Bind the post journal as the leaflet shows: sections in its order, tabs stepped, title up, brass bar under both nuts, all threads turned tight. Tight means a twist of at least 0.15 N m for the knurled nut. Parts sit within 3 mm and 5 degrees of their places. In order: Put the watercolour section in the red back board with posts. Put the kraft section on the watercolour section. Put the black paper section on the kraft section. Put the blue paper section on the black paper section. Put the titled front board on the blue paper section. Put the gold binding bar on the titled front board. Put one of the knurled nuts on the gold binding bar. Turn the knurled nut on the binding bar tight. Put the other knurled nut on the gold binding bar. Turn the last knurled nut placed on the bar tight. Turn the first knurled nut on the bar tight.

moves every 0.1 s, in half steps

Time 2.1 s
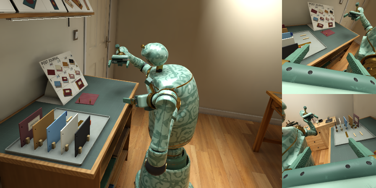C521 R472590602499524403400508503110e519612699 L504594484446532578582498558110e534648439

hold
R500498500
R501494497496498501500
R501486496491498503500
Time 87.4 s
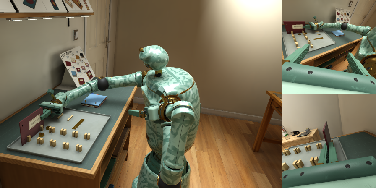C521 R390635489486504401401500514003e448620594 L511594457437532570574498567110e546648416

R500460500e494472508
R501448502e493464511
R501448502e494466508
R501466502e497480505
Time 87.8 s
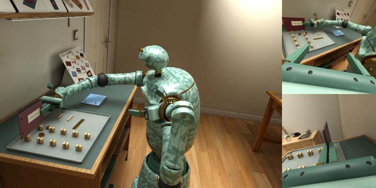C521 R390626489486504401401500514003e447613596 L511593457437532570574498567110e546648416

Re498494501
R502498499498500501500
R502498499
R504496505499500498500
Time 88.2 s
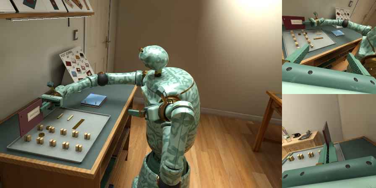C521 R390625489486504401401499514003e447612596 L511594457437532570574498567110e546648416

R511488534498500488500
R520482565496500476500
R526488588496500470500
R533496597497500465500
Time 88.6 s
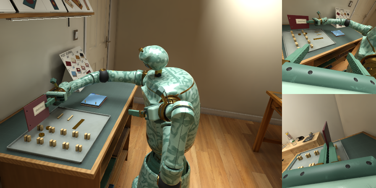C521 R393622501486504401402515515003e447610610 L511593457437532570574498567110e546648416

R535502598496500463500
R537502597496500463500e529478594
R539504597496500463500e537474591
R540504599498502463500
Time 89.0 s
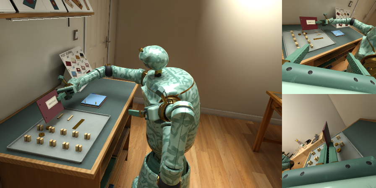C521 R401623523486506401410541516003e454605632 L511594457437532570574498567110e546648416

R541504598499502465500
R541504598499502465500
R541506596498502463500
R543504595498502463500
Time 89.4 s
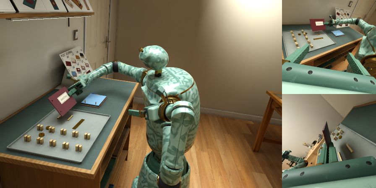C521 R409624544485509402425564517003e465601649 L511594457437532570574498567110e546648416

R543504597499502465500
R543504597501502464500
R543502597501502464500
R543502597500502462500
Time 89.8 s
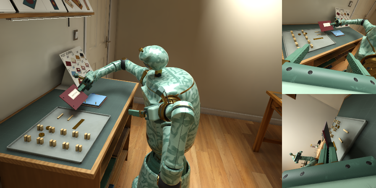C521 R418625565485513402445582519003e480599663 L511594457437532570574498567110e546648416

R543506597500502462500
R543508597501502464500
R543508597502504463500
R543510595502504463500
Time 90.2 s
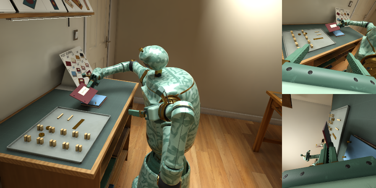C521 R427627586487518403470593521003e498604672 L511594457437532570574498567110e546648416

R541514592502504463500
R539518584503502465500
R532526569501502466500
R524530551501502470500
